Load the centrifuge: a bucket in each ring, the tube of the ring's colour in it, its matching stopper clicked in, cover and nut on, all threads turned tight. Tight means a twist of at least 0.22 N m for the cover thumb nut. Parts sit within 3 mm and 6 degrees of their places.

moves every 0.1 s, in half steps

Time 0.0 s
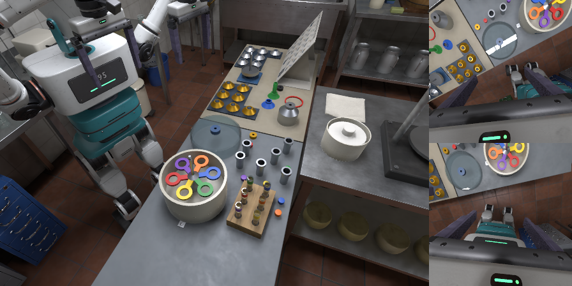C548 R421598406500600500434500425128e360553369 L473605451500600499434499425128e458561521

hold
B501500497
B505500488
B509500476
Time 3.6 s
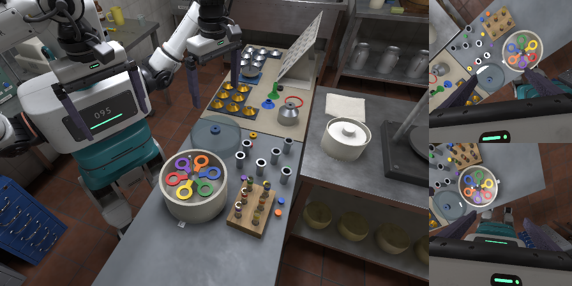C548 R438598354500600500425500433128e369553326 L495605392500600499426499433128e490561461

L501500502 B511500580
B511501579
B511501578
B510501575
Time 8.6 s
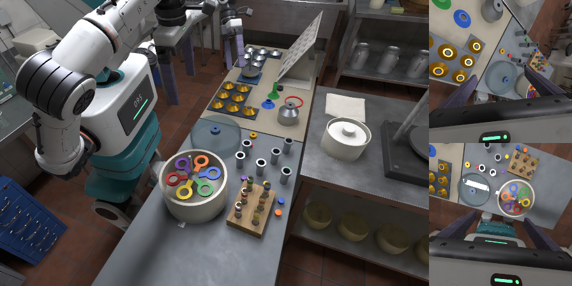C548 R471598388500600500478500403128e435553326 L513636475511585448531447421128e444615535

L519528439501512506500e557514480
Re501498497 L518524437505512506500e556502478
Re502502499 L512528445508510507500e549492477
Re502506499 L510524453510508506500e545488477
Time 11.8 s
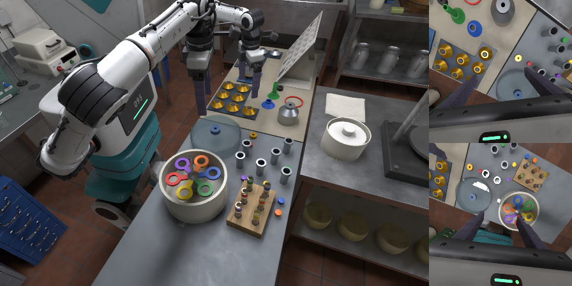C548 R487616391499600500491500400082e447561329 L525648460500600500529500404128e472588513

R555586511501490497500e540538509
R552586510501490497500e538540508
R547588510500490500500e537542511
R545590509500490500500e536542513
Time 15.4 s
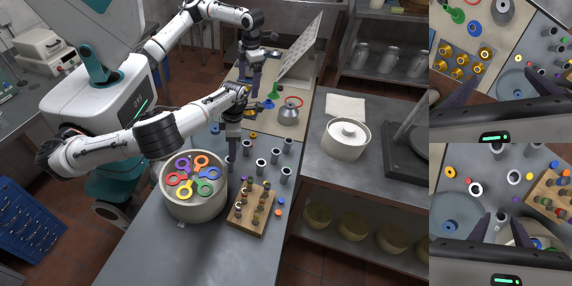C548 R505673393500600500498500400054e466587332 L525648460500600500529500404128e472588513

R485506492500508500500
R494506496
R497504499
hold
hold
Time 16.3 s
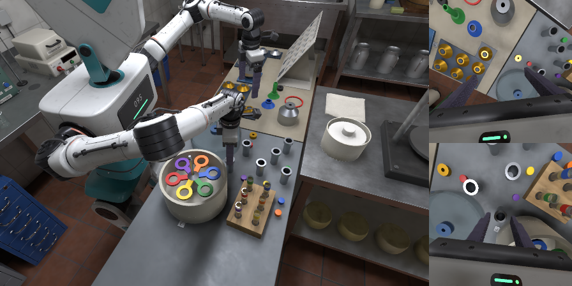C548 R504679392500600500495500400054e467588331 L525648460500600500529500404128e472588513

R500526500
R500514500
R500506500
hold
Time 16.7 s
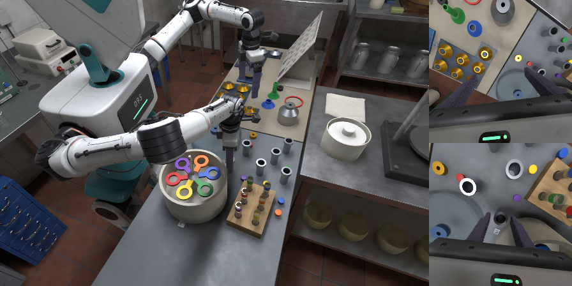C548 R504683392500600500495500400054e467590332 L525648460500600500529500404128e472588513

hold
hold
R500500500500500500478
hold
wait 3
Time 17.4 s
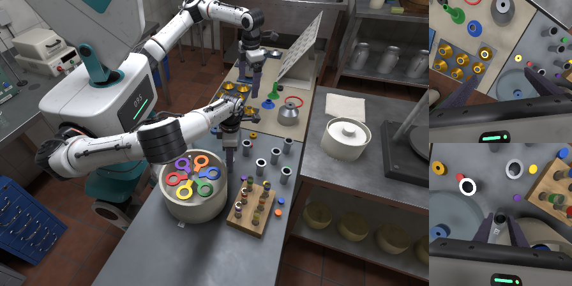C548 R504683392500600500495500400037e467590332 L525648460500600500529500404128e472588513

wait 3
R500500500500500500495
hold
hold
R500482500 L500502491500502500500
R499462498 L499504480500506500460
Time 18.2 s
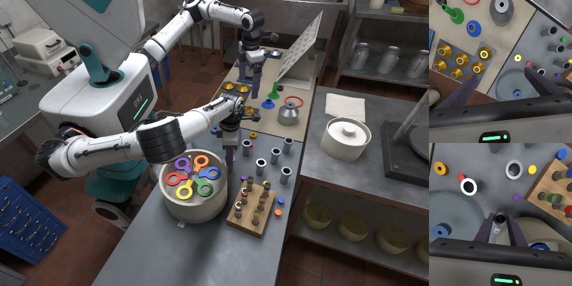C548 R504681392500600500495500400037e467589331 L525649459500600500528500404128e472588513

R497438499 L496508466500508500460
R496420500e480460496 L495512455500510500460
R492410497e476454497 L497516450500510500460
R485406496e474456493 L498518447500510500460
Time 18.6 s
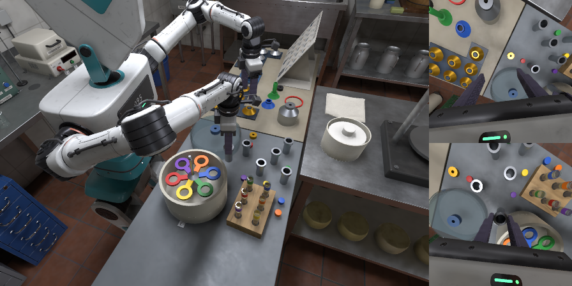C548 R503665392500600500495500400037e463581330 L524651450500600500522500402088e476587508

R477406494500498500500e472456489 L496520448498510501466
R469408491500496500500e470458484 L496520448498510501500
R455414487498496501500e467460479 L496522448500510500500
R445424481499494503500e463462472 L497524450500510500500
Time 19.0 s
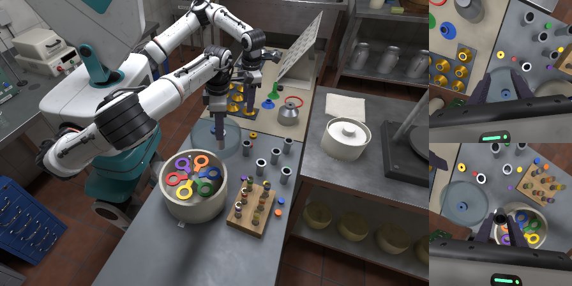C548 R494643389501600500498500400037e456572326 L523656437500600500513501401054e481586501

R435440473501494502500 L497524450500510500500
R424458464500494500500 L497526450498510501500e519498466
R418478458498492501500 L496528453498510501500
R418496452499492503500 L496528453499508498500
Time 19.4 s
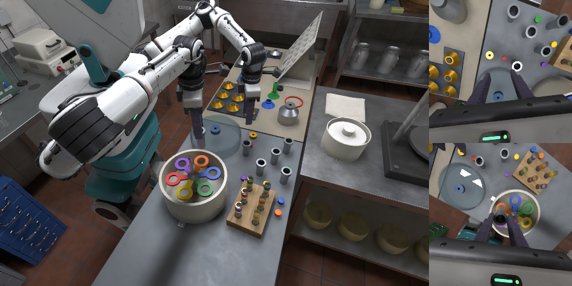C548 R477635381501600500504500400037e446565315 L522662426499600500506500400054e486586492

R419514447499492503500 L498530452499508498500
R425528444501494502500e456506435 L497530454500510500500
R434538444501494502500e458512438 L499532458500510500500
R442540447499492503500 L496532462500508500500
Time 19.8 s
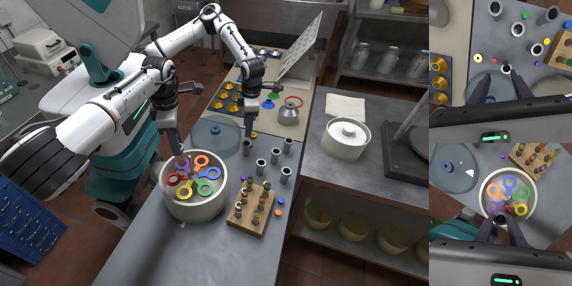C548 R461641369501600501509500400037e436567300 L522670416499600501499501400054e491588484

R456538457 L498530470500508500500
R470532468498496501500 L499522480497506499500
R484522481 L499516489
R494514492 L501508497
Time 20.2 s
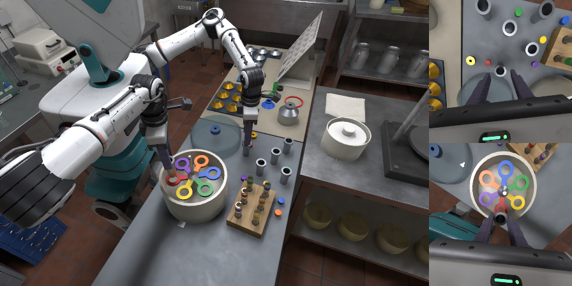C548 R455648363500600500512500401037e432571292 L522674412500600500495500400054e493591480

R498506496 L500504500
hold
hold
R500500500
R500502500
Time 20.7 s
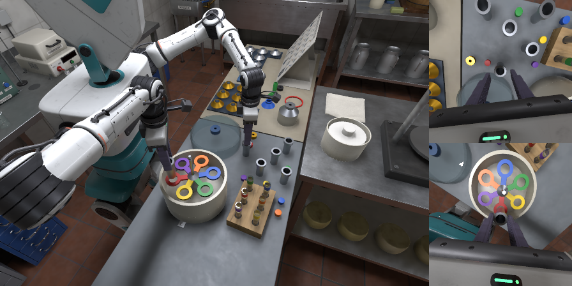C548 R455648362500600500512500401037e432571292 L521674412500600499495499400054e493591480

R500512500 L500506500
R500524500 L500512500
R500536500 L501520502
R500544500 L501522502
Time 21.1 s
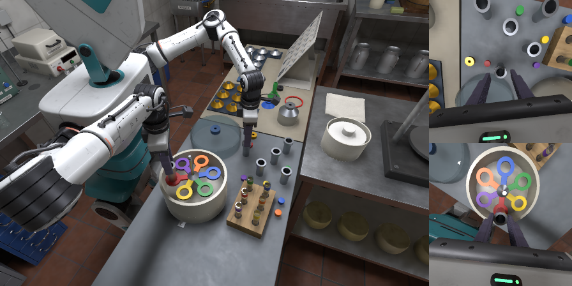C548 R455654362500600500512500401037e433573292 L522678412499600500495500400054e493592480

R500554500e516512501 L500522500
R500558500e518512504 L500522500e503504492
R500548500e517514503 L500520500
R500534500e513510503 L502514499
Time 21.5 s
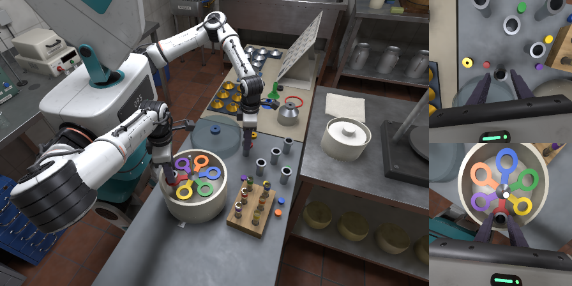C548 R455666362500600500512500401037e438576292 L522682412500600500495500400054e494593480

R498520501e509506500 L500510500
R500510500e504504500 L500506500
R500504500e502500499
R500502500
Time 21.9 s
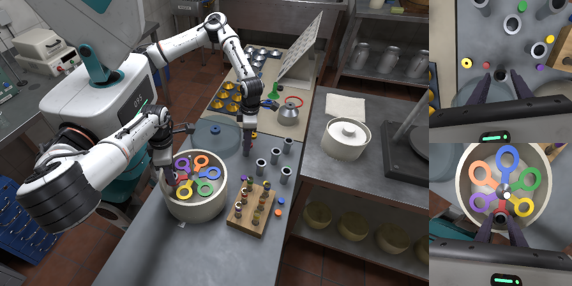C548 R455668362500600500512500401036e439577293 L522683412500600499495499400054e494594479

hold
hold
R500500500
hold
hold
hold
R500500500500500500510 L500500500500500500478
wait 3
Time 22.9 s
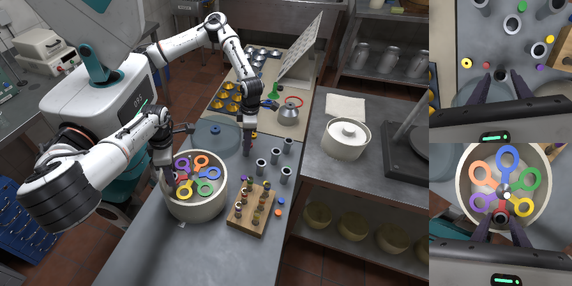C548 R455668362500600500512500401046e439577293 L522683412500600499495499400046e494594479

hold
hold
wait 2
R500484500 L500482500
R502468495500502500507 L499462498
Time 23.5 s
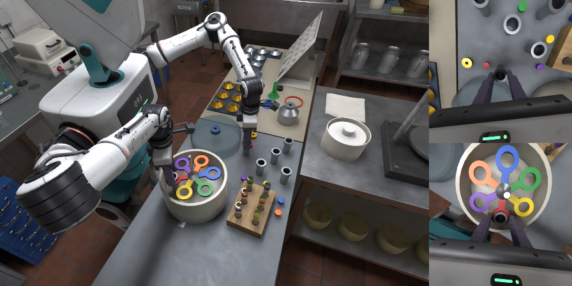C548 R455667362500600500512500401046e438577293 L522682412500600500495500400037e494593480

R511466477502512499500 L495438494
R520474456501522497500 L488422490
R530484440499530498500 L476414483e485456492
R540492433499534498500 L462416474e483454484
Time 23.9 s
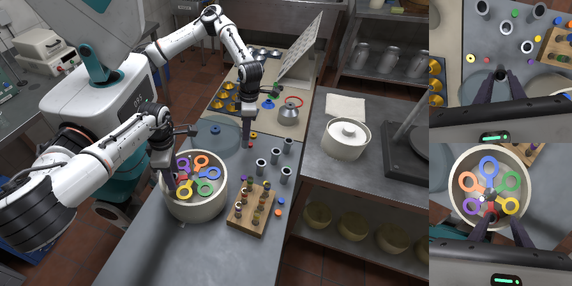C548 R460661354501600500497500400053e430578285 L519666410500600499495499400037e491586480

R548498431499534498500 L451426464e486458476
R553502431498534496500 L440438456
R556504434498534496500 L433450451
R560508436498534496500e491512491 L429460448
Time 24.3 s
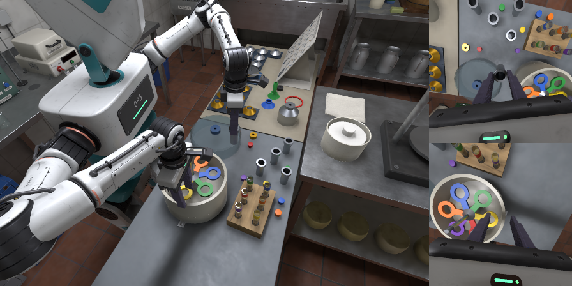C548 R471661338503600500471501404053e424583279 L506651401500600500495500400037e488578474

R562510440498534496500e498506496 L426470446
R564512445496532497500 L423480445
R563514452496532497500 L425486444
R562516458497530495500 L428494447e486478446
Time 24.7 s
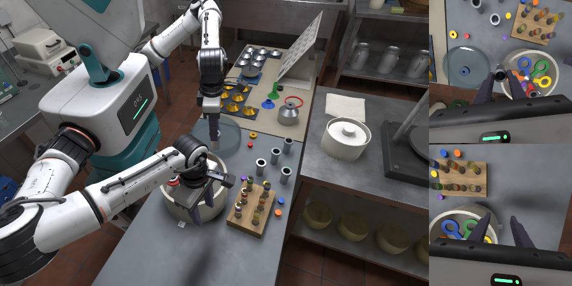C548 R485663326504600497447500415053e426585279 L489646389500600500495500400037e485572464

R547516469498526496500 L442500455e486482454
R533514481498520496500 L455506469
R521510492499510498500 L473508482
R510508497499504498500 L489508492
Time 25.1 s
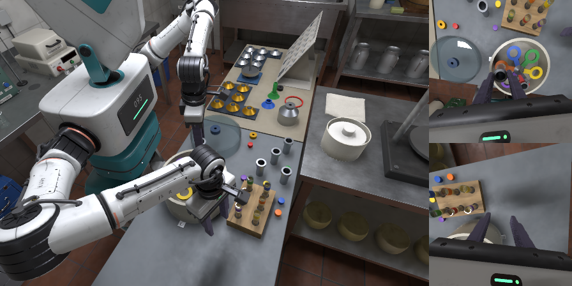C548 R493667321505600496435500424053e430586281 L479647381500600500495500400037e483569456

L496504497
hold
L500500500
hold
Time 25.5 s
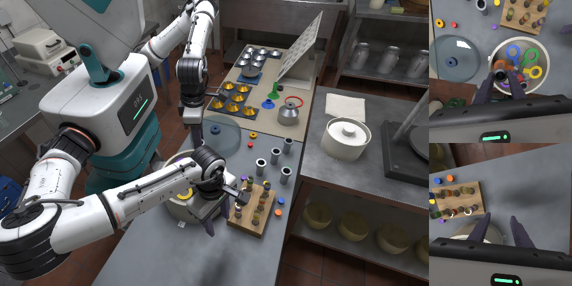C548 R493667321506600496434500425053e430587280 L478648381499600499495499400037e483569456

L502502499
L501512497
L499526498
L499536498
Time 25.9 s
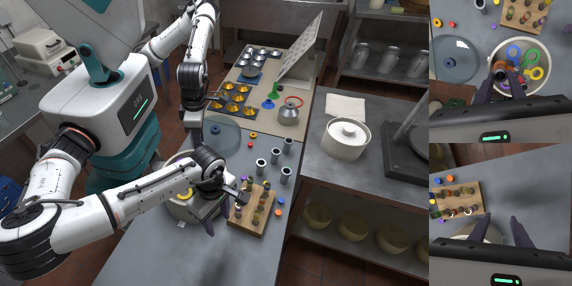C548 R493667321506600496434500424053e430586280 L478652380499600500495500400037e484570455

L500544500
L500554500
L498560501e511516486
L500550500e506512486
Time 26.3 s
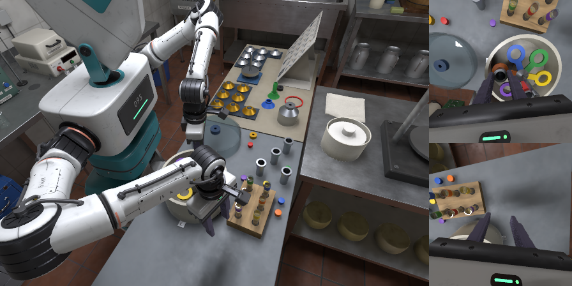C548 R494667321506600496434500424053e430586280 L478664380499600500495500400037e487574453

L500534500
L500520500
R500500500 L500510500
L500504500
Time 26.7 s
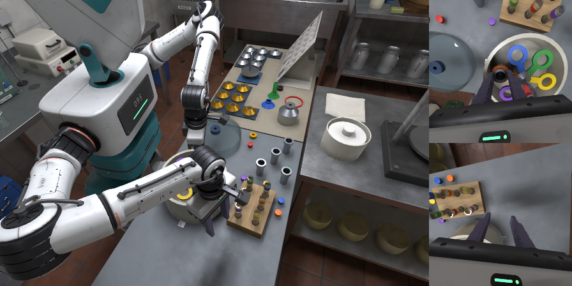C548 R493667321506600496435500424053e430586280 L478668380500600499495499400037e488576451

hold
hold
L500502500500500500510
hold
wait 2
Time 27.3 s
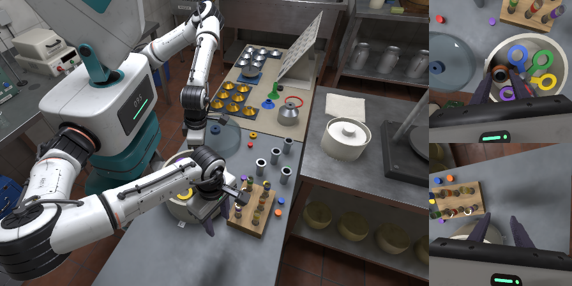C548 R493667321506600496434500424053e430586280 L478668380500600500495500400047e488576451

hold
hold
R506498512500496500500 L500482500
R516498528500492500500 L504468504500500500508
R526496543500490500500 L525466528502494499500
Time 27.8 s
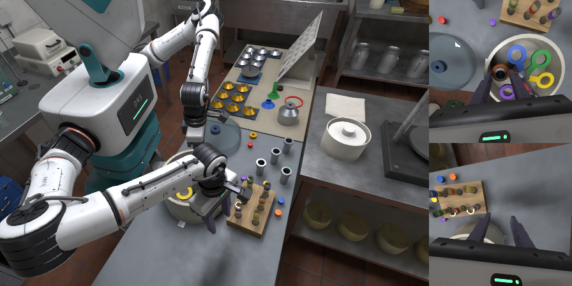C548 R495667324506600496437500422053e432586282 L478664381500600500495500400047e487575453

R535496556500488500500e548486541 L548474550502490499500
R540496565500486500500e554486549 L559484564499488498500
R541494569500486500500e555492551 L566492572499486498500
R542496571500486500500e553496552 L567496571501486497500
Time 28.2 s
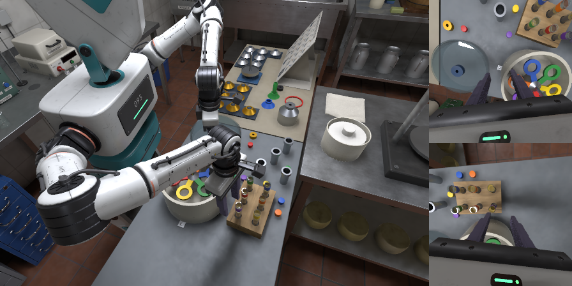C548 R503666338506600496445500416053e444583292 L491660394501600499505499400055e487575467

R541498569500486500500e550500555 L567500571501488497500
R542498571502486499500e546502555 L567502571501488497500
R542498571502486499500 L567502571501488497500
R544500570502486499500 L566504570503488496500e491512549
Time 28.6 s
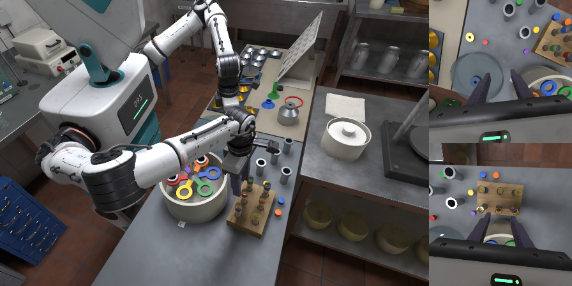C548 R513665353506600497454500411053e455584305 L506660410502600500514499401055e486578482

R543502568500488500500 L565506570504488498500e490512543
R541502569499488498500 L567506571501488497500e492516542
R541504569501486497500 L567508571501488497500e493518539
R541508569501486497500 L567510571501488497500e495520534
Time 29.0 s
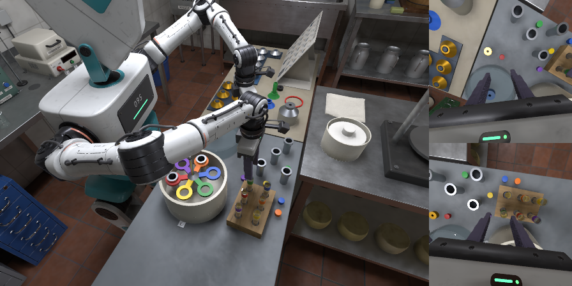C548 R522666369506600497464500407053e464588320 L521662426504600501523500403055e484582491

R543510568499486498500 L566510570501488497500e495518530
R541516564500486500500 L564512569501488497500
R537522560502486499500 L559514564503488496500
R527526545501488497500 L548514552503490496500
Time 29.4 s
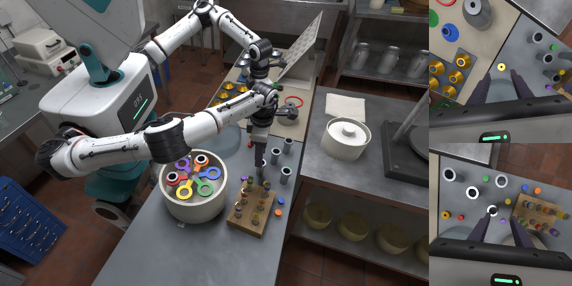C548 R530669382506600498473500404053e470595337 L534664440505600501531500405055e484587497

R518528527501492497500 L537514537501492497500
R509520513 L522512522502494499500
R504512504 L512508510
R501506502
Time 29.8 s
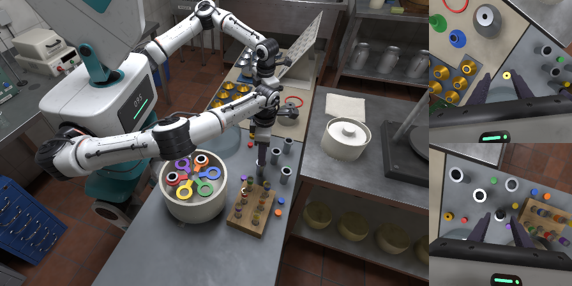C548 R534674387507600499478500403053e471599341 L541667447505600503536501407055e484589498

R500502500 L500500500499500498500
L500500500
hold
R500502500
